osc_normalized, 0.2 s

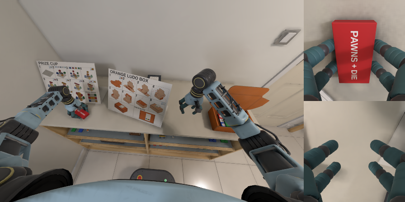R 461 -178 964, 0 0 -100, 0 100 0, 43, tips 19 -30 131, 19 30 131, -19 30 131, -19 -30 131. L 479 543 818, 0 0 -100, -89 45 0, 46, tips 19 31 131, 19 -31 131, -19 -31 131, -19 31 131. Base. Head 4 52. Camera 129 7 1448, 62 4 -79, 7 -100 0

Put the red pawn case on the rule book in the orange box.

[0.000, 0.000, 0.000, 0.000, 0.000, 0.000, 0.23, 0.000, 0.000, 0.000, 0.000, 0.000, 0.000, 0.000, 0.000, 0.000, 0.000, 0.000, 0.000, -0.019, -0.109, 0.137, -0.001, 0.001, -0.071, 0.44, 0.000, 0.000, 0.000, 0.000, 0.000, 0.000, 0.000, 0.000, 0.000, 0.000, 0.000, 0.000, 0.000, 0.000, 0.000, 0.000, 0.000]
